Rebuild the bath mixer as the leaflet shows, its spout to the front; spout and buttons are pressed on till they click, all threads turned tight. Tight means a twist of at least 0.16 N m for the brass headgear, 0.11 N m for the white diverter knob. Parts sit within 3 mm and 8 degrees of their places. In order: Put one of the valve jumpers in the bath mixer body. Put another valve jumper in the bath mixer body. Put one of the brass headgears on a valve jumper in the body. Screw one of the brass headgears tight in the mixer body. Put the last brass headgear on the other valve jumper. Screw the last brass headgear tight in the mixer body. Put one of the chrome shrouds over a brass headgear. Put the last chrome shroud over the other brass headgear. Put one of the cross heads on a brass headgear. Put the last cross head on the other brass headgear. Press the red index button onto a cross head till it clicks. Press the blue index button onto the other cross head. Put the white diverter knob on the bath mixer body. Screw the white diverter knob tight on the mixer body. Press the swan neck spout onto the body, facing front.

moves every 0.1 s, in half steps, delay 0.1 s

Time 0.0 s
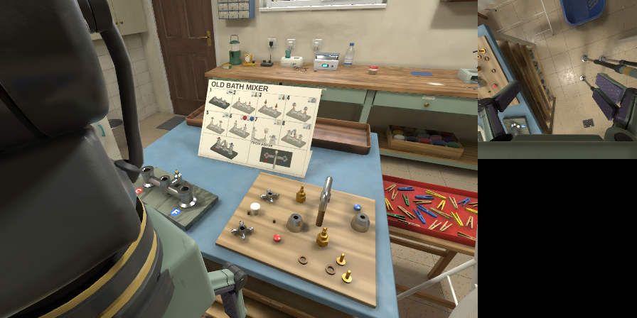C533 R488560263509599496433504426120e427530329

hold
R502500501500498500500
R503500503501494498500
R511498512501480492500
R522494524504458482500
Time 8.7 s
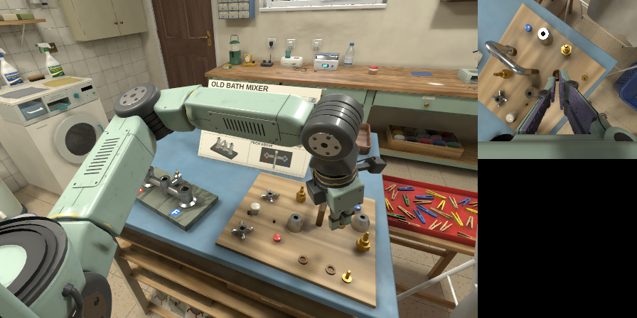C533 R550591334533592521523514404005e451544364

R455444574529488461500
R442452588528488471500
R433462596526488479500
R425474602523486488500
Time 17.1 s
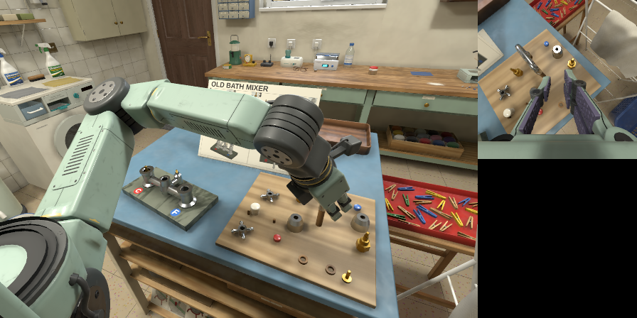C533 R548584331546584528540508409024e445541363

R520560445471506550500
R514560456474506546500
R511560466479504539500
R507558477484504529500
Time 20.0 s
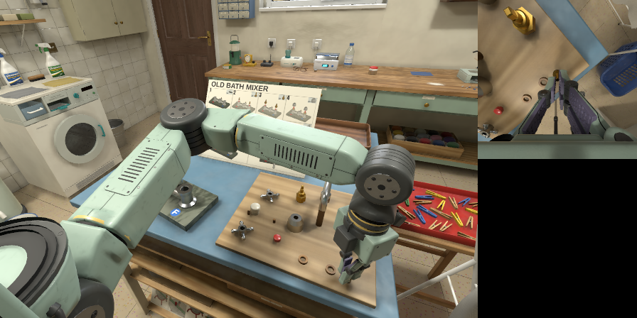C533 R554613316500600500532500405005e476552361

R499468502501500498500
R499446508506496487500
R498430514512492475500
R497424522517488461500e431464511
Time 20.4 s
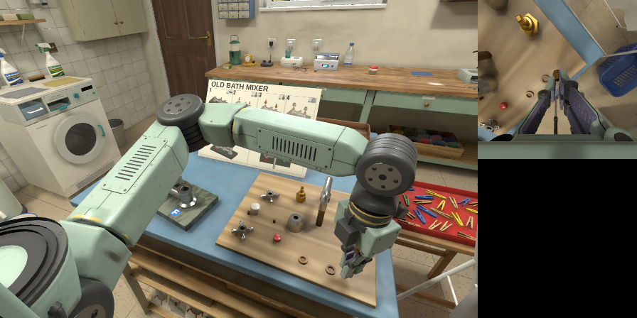C533 R554605317507600503534501406005e470545361

R496428530518484451500
R494432538519482447500
R491432547520482445500
R485436558519480447500
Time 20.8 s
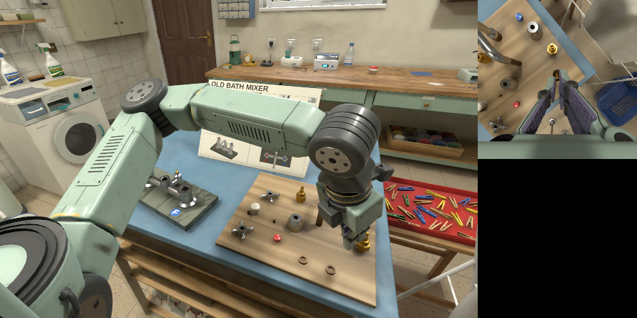C533 R553589324540590520545500411005e451540363

R480442573518478451500
R470450593517478459500
R460460609517476468500
R447474617513474479500
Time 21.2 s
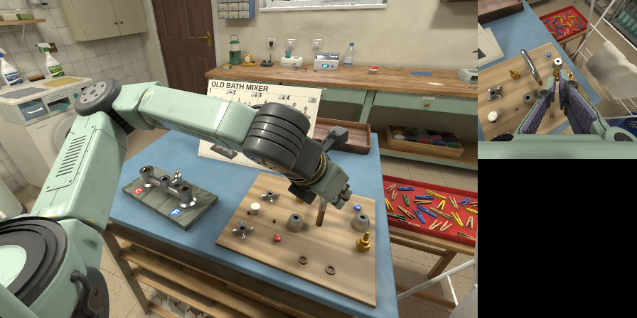C533 R549578338561571536556494417005e435542363

R437486616509472490500
R420494609509472499500
R408498596507472504500
R394500581506472508500
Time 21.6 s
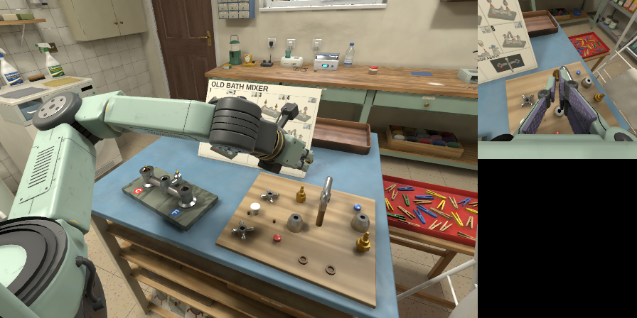C533 R532574365557561555572495431005e410547358

R386502566503474509500
R376504552499474510500
R369506539492474512500
R372510524485474514500
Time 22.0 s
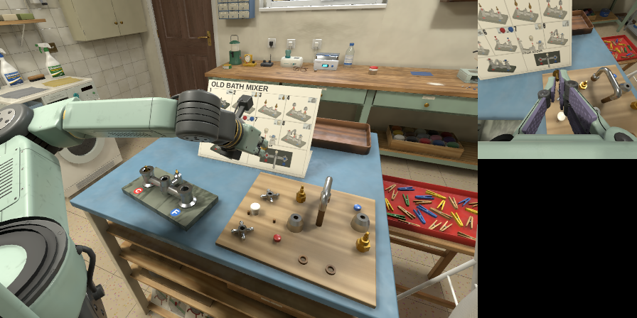C533 R507575378541564565584500446005e391549347

R371514515476474515500
R385520505463476515500
R398524496453478516500
R416528487446480516500
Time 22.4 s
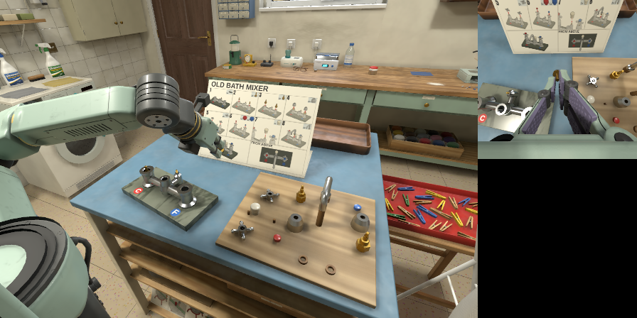C533 R480578380523580556593500462005e378551336

R432530482442480517500
R444532480442480517500
R454536479444482517500
R466542481453486514500e516482509
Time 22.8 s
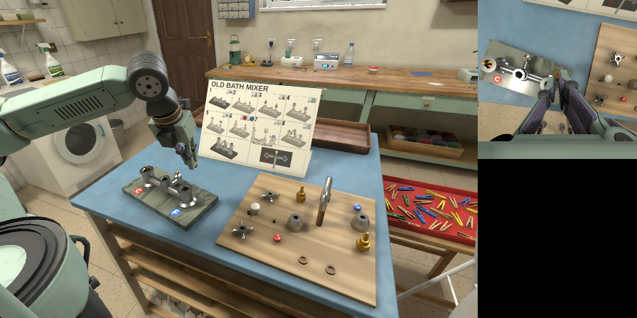C533 R467584377509596526597497475006e378549336

R477544486467492512500e510476501
R488538492481496506500e504486499
R497528497493498502500
R500518500
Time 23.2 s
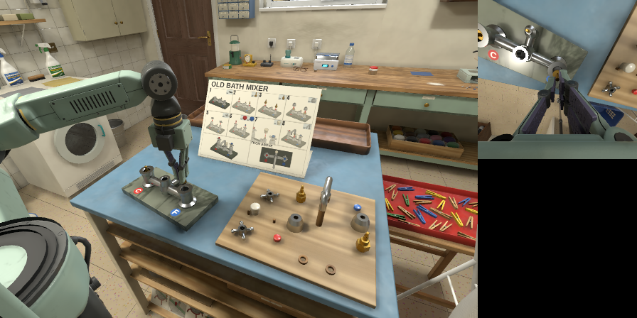C533 R462592374500600500598500482006e381546336

R500506500
hold
hold
hold
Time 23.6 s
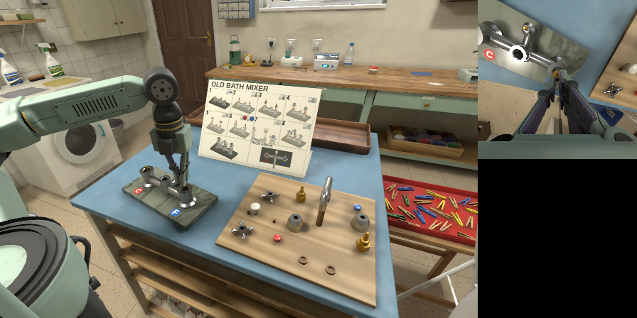C533 R461595374500600500599500483006e380547337

R500504500
R500508500
R500510500
R500510500
R500512500
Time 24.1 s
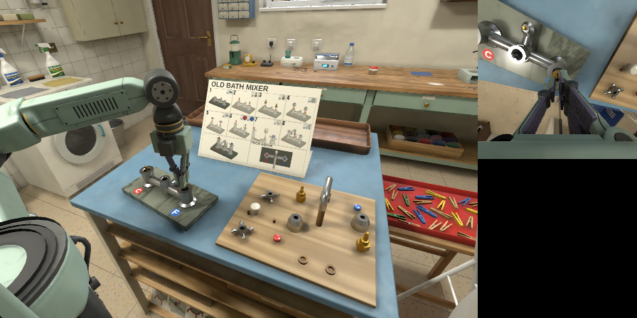C533 R461596374500600500599500483006e380547337

R500512500
R500512500
R500510500
R500510500
